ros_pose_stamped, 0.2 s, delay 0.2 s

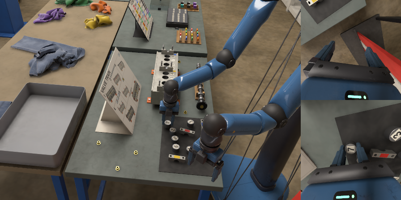R 560 -96 31, 0 0 -100, -95 32 0, 35. L 574 349 208, 2 0 -100, -55 83 -1, 94. Base. Camera 947 931 1057, -21 -75 -63, -97 24 4
right_pose: {position: {x: 0.5602, y: -0.0955, z: 0.0314}, orientation: {x: 0.581, y: -0.814, z: 0.001, w: 0.001}}
right_gripper: {position: 0.0348}
left_pose: {position: {x: 0.5737, y: 0.3489, z: 0.2081}, orientation: {x: -0.288, y: 0.958, z: -0.002, w: 0.008}}
left_gripper: {position: 0.0940}
base: {forward: 0.0000, left: 0.0000, turn_left: 0.000}

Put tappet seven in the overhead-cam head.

right_pose: {position: {x: 0.5588, y: -0.0981, z: 0.0441}, orientation: {x: 0.581, y: -0.814, z: 0.002, w: 0.001}}
right_gripper: {position: 0.0238}
left_pose: {position: {x: 0.5735, y: 0.3489, z: 0.2083}, orientation: {x: -0.288, y: 0.958, z: -0.002, w: 0.008}}
